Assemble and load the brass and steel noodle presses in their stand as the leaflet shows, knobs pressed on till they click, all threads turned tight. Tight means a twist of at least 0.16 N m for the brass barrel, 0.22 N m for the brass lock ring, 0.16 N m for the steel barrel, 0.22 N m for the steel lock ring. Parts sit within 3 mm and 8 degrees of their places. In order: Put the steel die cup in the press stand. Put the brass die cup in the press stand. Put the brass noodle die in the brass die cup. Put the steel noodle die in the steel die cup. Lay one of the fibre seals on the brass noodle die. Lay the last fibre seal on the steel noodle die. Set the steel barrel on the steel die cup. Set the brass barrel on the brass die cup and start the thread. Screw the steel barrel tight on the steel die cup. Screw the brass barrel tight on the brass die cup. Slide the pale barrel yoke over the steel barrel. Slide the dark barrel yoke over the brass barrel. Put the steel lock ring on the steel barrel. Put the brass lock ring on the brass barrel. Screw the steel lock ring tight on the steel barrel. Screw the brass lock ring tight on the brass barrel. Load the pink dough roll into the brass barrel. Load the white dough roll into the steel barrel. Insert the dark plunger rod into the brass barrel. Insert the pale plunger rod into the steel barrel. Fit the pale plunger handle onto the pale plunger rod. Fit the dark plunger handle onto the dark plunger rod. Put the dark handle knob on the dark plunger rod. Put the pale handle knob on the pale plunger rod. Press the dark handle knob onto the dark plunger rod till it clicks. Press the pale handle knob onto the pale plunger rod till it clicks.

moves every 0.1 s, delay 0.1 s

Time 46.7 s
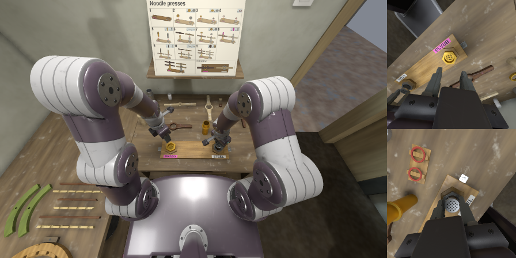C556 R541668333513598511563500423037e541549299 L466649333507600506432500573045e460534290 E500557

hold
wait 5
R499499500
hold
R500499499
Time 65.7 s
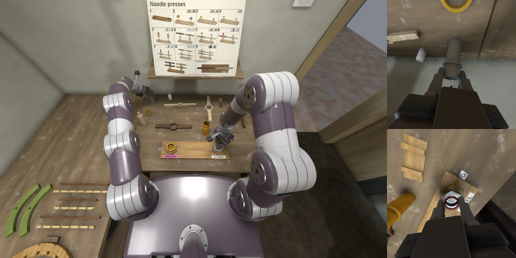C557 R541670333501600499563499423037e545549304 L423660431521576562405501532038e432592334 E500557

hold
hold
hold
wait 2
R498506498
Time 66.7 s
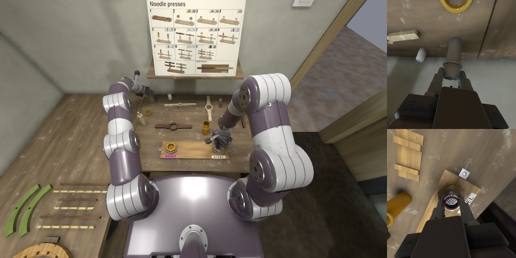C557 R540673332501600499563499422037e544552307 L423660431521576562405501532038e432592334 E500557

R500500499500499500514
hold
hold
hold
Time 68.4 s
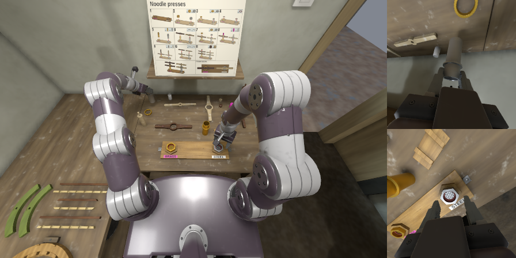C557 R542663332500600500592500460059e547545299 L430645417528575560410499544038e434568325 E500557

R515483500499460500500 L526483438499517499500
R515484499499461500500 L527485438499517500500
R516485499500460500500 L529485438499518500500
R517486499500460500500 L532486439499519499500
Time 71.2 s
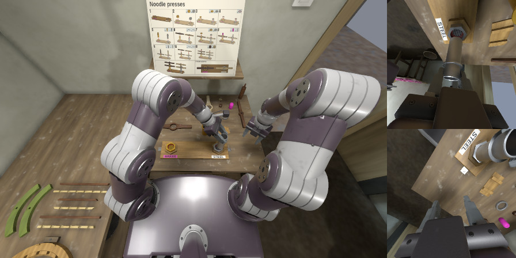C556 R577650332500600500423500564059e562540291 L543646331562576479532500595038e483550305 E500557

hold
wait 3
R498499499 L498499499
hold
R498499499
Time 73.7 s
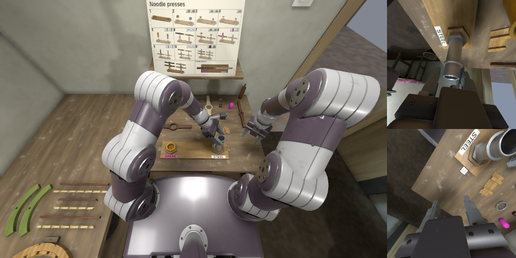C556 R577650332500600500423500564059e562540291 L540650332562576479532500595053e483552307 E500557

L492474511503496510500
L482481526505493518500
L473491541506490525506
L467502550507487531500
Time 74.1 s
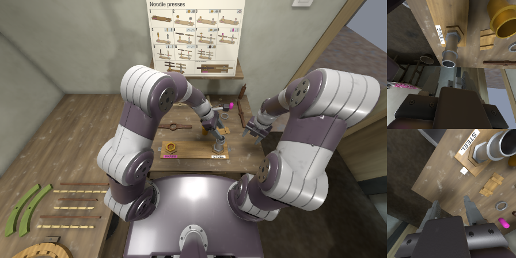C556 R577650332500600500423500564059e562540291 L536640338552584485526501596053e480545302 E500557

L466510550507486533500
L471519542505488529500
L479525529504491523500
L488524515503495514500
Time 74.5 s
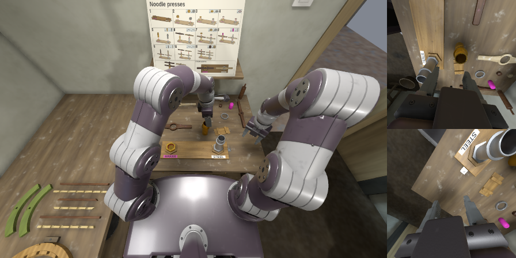C556 R577650332500600500423500564059e562540291 L524642356517598497510501599059e485551308 E500557

L494519504502498506500
L497511499501499502500
L499504499
hold
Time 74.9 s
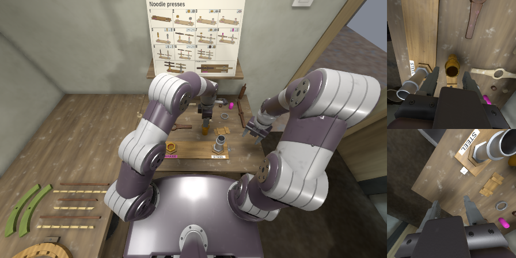C556 R577650332500600500423500564059e562540291 L519652361500600499503501600059e489557312 E500557

hold
hold
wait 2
L501506501
L504514502
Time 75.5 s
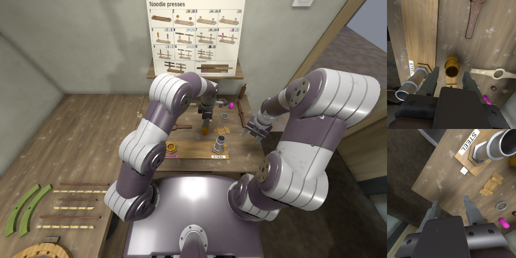C556 R577650332500600500423500564059e562540291 L520652361500600500503500600059e489557312 E500557

L503518501
L500518500
L499514499
L499509499
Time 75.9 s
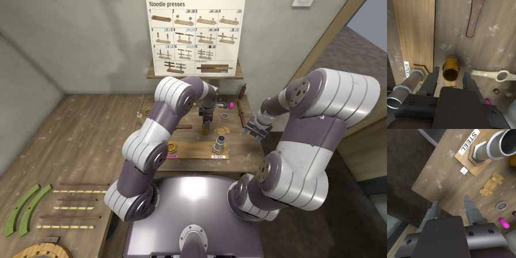C556 R577650332500600500423500564059e562540291 L521659362500600500503500600059e491562314 E500557

L499504499
hold
hold
L499499499500500500469
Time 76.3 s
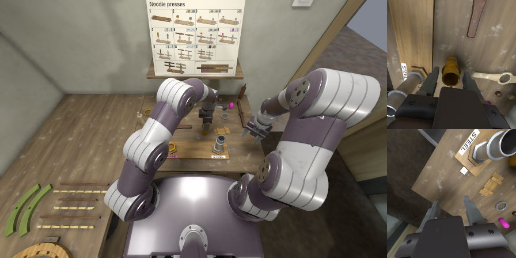C556 R577650332500600500423500564059e562540291 L521662362500600500503500600059e492563315 E500557

hold
hold
hold
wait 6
L498489499500498500500
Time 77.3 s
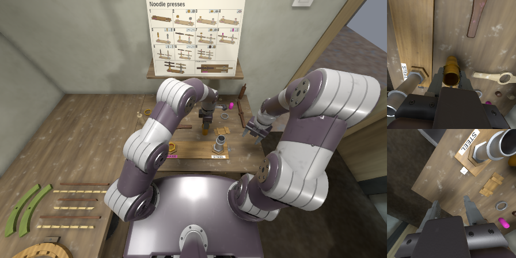C556 R577650332500600500423500564059e562540291 L521662362500600500503500600038e492563315 E500557

L495478497500495500500
L482471489501488500500
L466471480500479500500
L455474474500472500500
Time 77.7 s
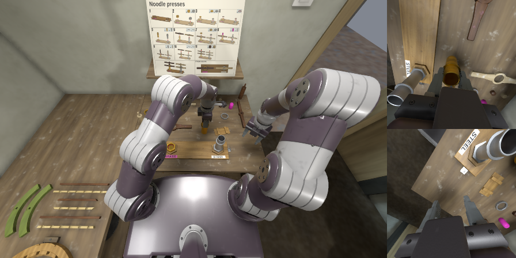C557 R576650332500600500423500564059e561540290 L517655360500600500494500600038e488557311 E500557

L448478471499467500500
L447483470499465501500
L445486469499464501500
L445489469499465501500
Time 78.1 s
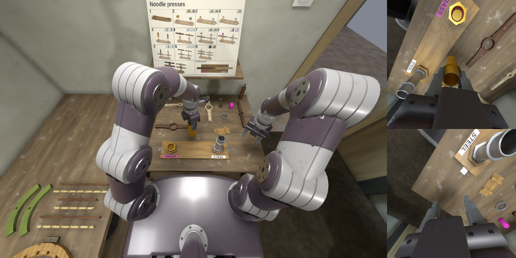C556 R577650332500600500423500564059e562540291 L497646349501600501450500587038e476543301 E500557

L446492468499467501500
L453498472499473501500
L463505478499479501500
L477511486500486501500
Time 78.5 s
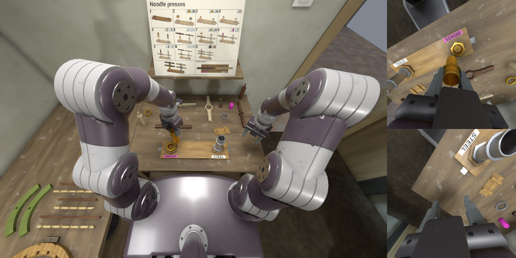C556 R577650332500600500423500564059e562540291 L476644336501600500416501554038e464536290 E500557

L489514493500493501500
L496509497
hold
hold
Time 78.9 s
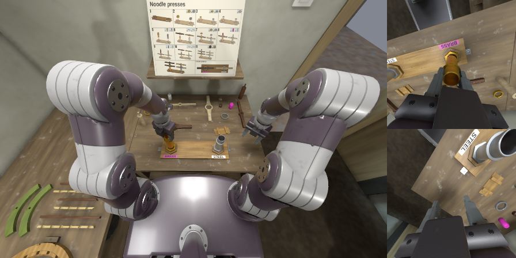C556 R577650332500600500423500564059e562540291 L470649332500600500410500543038e462536291 E500557

L500498499
hold
hold
hold
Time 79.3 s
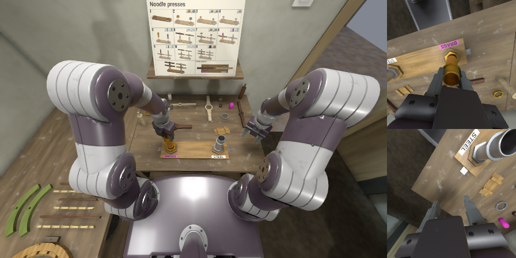C556 R577650332500600500423500564059e562540291 L470649332500600500410500543038e462536291 E500557

L499505498500499500500
L498510498
L498511499
L499508499
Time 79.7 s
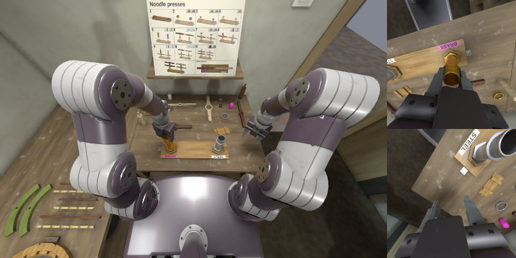C556 R577650332500600500423500564059e562540291 L469651332500600500409500542038e463537293 E500557

L500504498
hold
hold
hold
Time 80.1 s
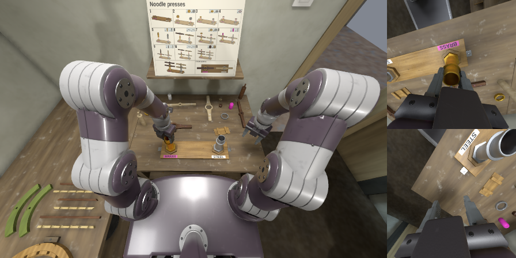C556 R577650332500600500423500564059e562540291 L469654332500600500409500542038e463538294 E500557

R495487499500497500500
R487476500500492500500
R468472500501484500500
R450475499500478500497 L499500499
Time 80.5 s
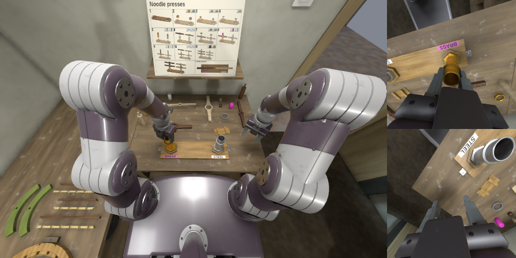C556 R574645332500600500420500560059e560538287 L469654332500600500409500542038e463538294 E500557

R440481499500474501500
R437488499500473502500
R445499498499477502500
R457510498499482501500
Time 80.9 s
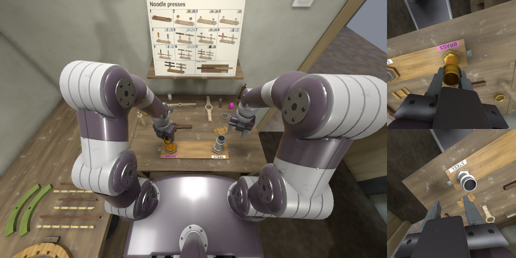C556 R551637332501600500404501528056e551534281 L469654332500600500409500542038e463538295 E500557

R474517499500489502500
R489518499500495502500
R497512499
hold
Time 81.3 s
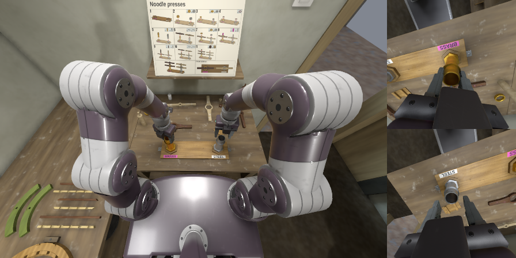C556 R539643332501600499401501510056e547536285 L469654332500600500409500542038e463538294 E500557

hold
hold
hold
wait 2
R500511500 L499500499500524500500
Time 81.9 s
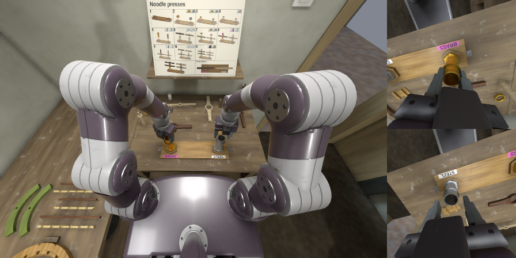C556 R539644332500600500401500510056e547537286 L469654332500600500409500542038e463538294 E500557

R501522501 L499499500500547500500
R501522501 L499500500500555500500
R500515499501499500500 L499500500501555500500
R500507499 L499500500501556500500
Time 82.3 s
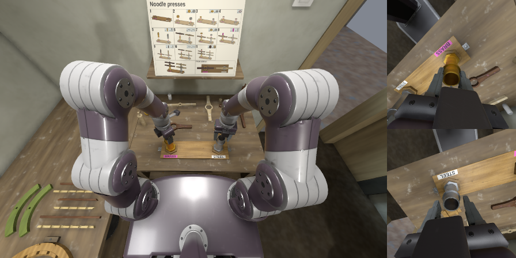C556 R539651332500600499401500510056e546539291 L469654332500600499445501583038e463539294 E500557

R500501499500500500479 L499500501500557500500
R500499499 L500500501500556500500
R499499499500504500500 L500500501501556500500
R499500499500523500500 L500500500501556500500
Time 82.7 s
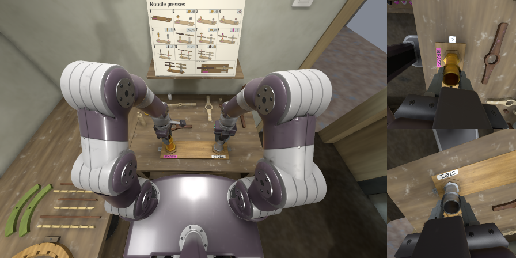C556 R539653332500600500400500510038e546540293 L469654333500600499524501597038e463539295 E500557

R499500499500544499500 L500500501501555500500
R499500499500554499494 L500500501500556500500
R500500500501557500500 L501500501500557500500
R500500500501556500500 L501500500501556500500
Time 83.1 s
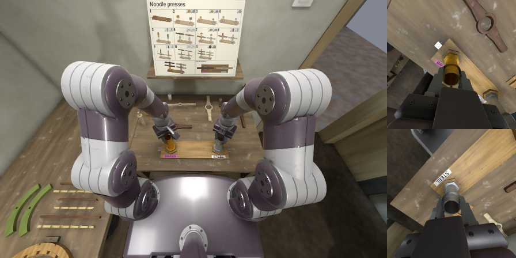C556 R539653332500600500420501559039e546540293 L469654333500600499588500547038e463539295 E500557

R500500500500556500500 L501500500501557499500
R499500500500556500500 L501500501500556499500
R499500500500556500500 L501500500500556500500
R499500500500557500500 L501500500501557500500
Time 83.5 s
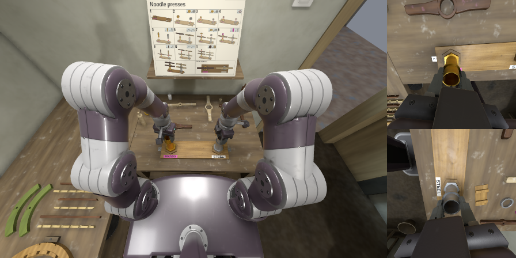C556 R539653332500600500490500599039e546540293 L470654333500600500594500466038e463539295 E500557

R500500500500556500500 L501500500500556499500e500498502
R500500500500556500500 L501500500500556499500
R500500500500556500500 L501500499501556500500
R499500500500556499500 L500500499501556500500
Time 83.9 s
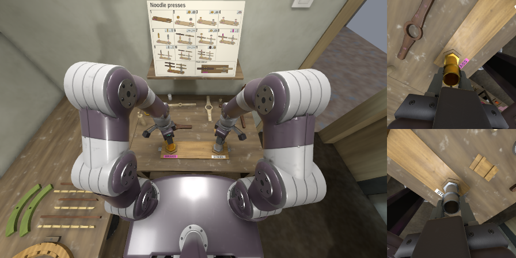C556 R540654332500600500568500574039e546541293 L470655333500600499537499407038e463539296 E500557

R500500500501557499500 L500500499500556500500
R500500500501556500500 L500500499500556500500
R500500500501556500500 L500500499501556500500
R500500500501556500500 L500500499501556500500
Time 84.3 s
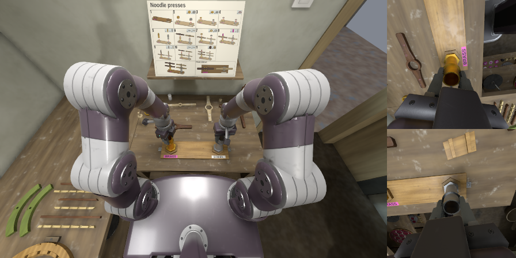C556 R539654332500600500600500499039e546541293 L470655333500600499456500410038e464539295 E500557

R500500500501556500500 L500500499500556500500
R500500500500556500500 L500500499500552500500
R500500500500556500500 L499500499501545500500
R500500499501557500500 L499499499501528500500
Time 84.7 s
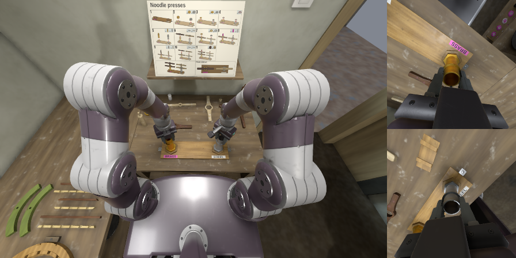C556 R539654332500600500567499426039e546541293 L470655332500600499405500470038e464539295 E500557

R500500499501556500500 L500499499500510500500
R500500500500556500500
R500500500500556500500
R500500499501557499500
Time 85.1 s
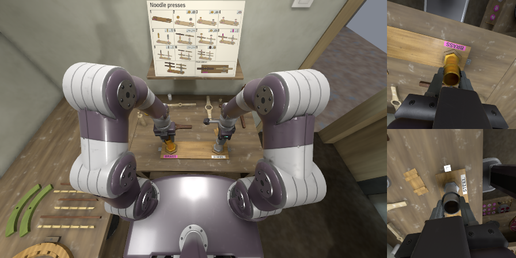C556 R539654332500600500489500401039e546541293 L470655332500600500400500494038e463539295 E500557

R500500499501555499500
R500500499500551500500
R500500499500545500500
R500500499500528500500
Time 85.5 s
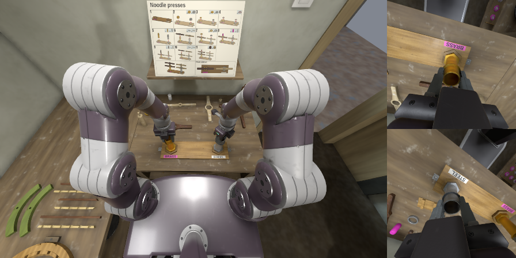C556 R539654332500600500427500432039e546541293 L470655332500600500400500494038e463539295 E500557

R500500499500510500500
hold
hold
R500500499500500500518 L500500499500500500518
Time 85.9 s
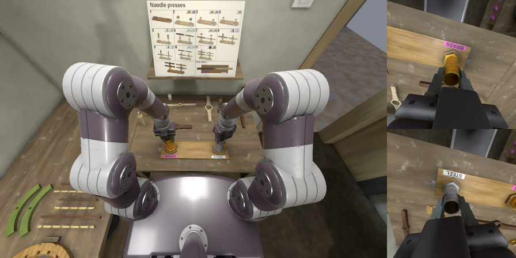C556 R539654332500600500408500461039e546541293 L470655332500600500400500494038e463539295 E500557

hold
hold
hold
R500499499500496500500 L500499499500496500500
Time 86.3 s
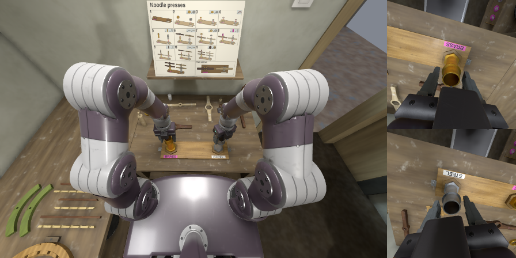C556 R539654332500600500408500461057e546541293 L470655332500600500400500494056e463540295 E500557

R500499499500476500500 L500499499500477500500
R500499499500456501500 L500499500500456500500
R500499499500446501500 L500499500500446500500
R500499499500444500500 L500499499500444500500
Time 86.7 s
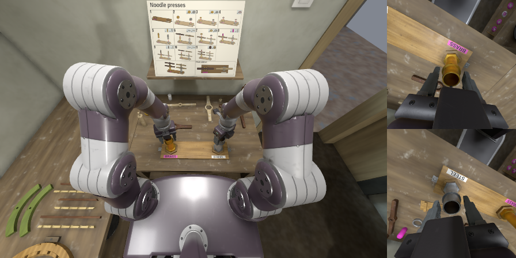C556 R539654332500600500426500433057e546541293 L470655332500600500408500462056e463540295 E500557

R500499499500444500500 L500499499500444500500
R500499499500444501500 L500499500500444501500
R500499499500443501500 L500499500500444501500
R500500499500444501500 L500499499500444500500
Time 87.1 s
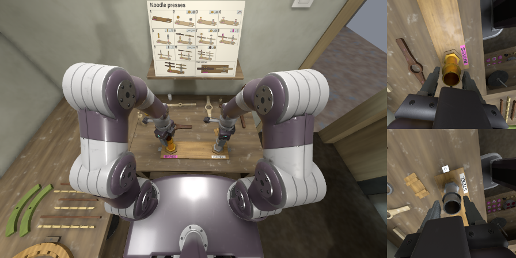C556 R539654332500600500500500400057e546541293 L470655333500600500466500406056e463540295 E500557

R500500499500444500500 L500499499500443500500
R500499499500444500500 L500499499500444500500
R500499499500444500500 L500500499500444500500
R500499499500444501500 L500500499500444500500
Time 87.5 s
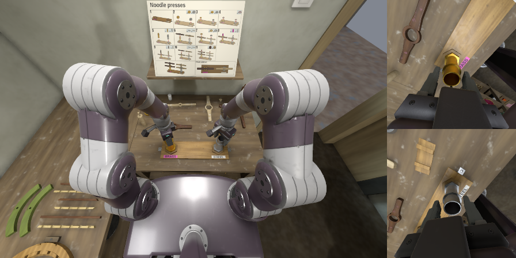C556 R539654332500600500574500433057e546541293 L470655333500600500547500412056e463540295 E500557

R500499499499444500500 L500499499500444500500
R500499499500444500500 L500499499500444500500
R500499499500444500500 L500499499500444500500
R500499499500444500500 L500499499500444500500
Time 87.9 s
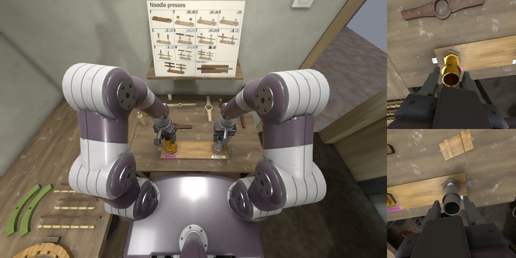C556 R539654332500600500599500511057e546541293 L469655333500600500597500476056e463540294 E500557

R500500499500444500500 L500499499500444500500
R500500499500443501500 L500500499500443500500
R500499499499444500500 L500500499500444500500
R500499499500445500500 L500499499500445500500
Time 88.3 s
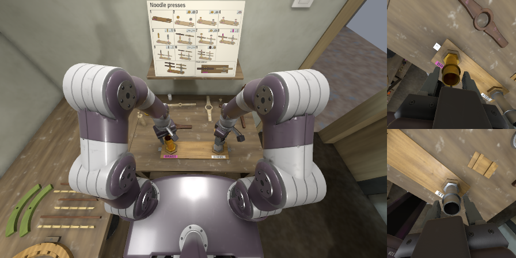C556 R539654332500600500558500581057e546541293 L469655333500600500582500557056e463540295 E500557

R500499499500444500500 L500499499500444500500
R500499499500444501500 L500499499500444500500
R500499499500443501500 L500499499500444500500
R500499499500443500500 L500499499500443500500
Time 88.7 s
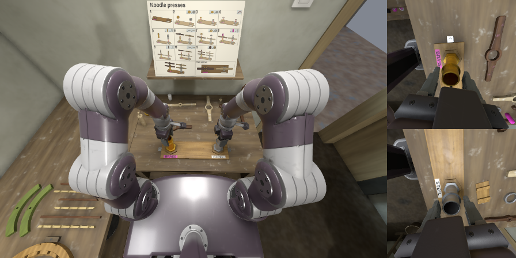C556 R539654332500600500480500598057e546541293 L469655333500600500514500599056e463540295 E500557

R500499499500444500500 L500499499501444500500
R500499500500445501500 L500499499501445500500
R500500499500447501500 L500500499500446500500
R500500499500453501500 L500500499500451500500
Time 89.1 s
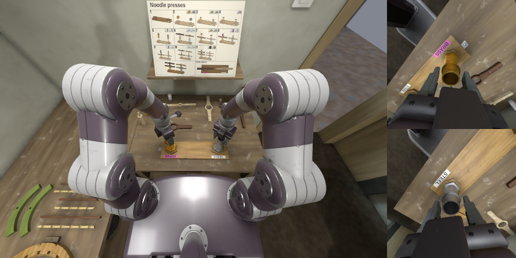C556 R539654332500600499413500550057e546541293 L470655333500600500436500577056e463540294 E500557

R500499499501471500500 L500499499500470500500
R500499499501489500500 L500499499500489500500
hold
hold
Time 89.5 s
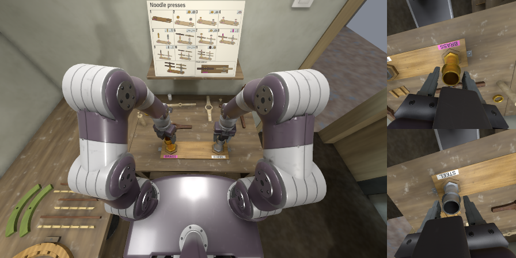C556 R539654332500600500400500506057e546541293 L469655333500600500408500539056e463540294 E500557

hold
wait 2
R501499499 L501499499
hold
hold
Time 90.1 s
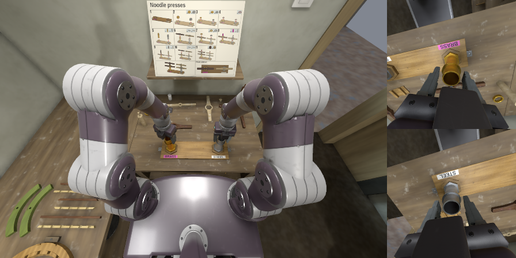C556 R540654332500600500400500507057e546541293 L470655333500600500408500539056e463540294 E500557

hold
R500499499500500500478 L500500499500500500478
hold
hold
hold
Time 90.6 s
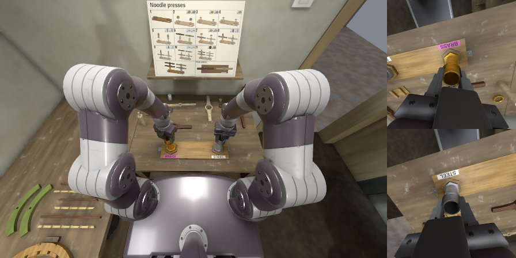C556 R540654332500600500400500507039e546541293 L470655333500600500408500539038e463540295 E500557

R500500500500513500500 L500499499500513500500
R500500500500535500494 L500499499500535500494
R500500499500550500500 L500499499500550500500
R500500499500555499500 L500499499500555500500
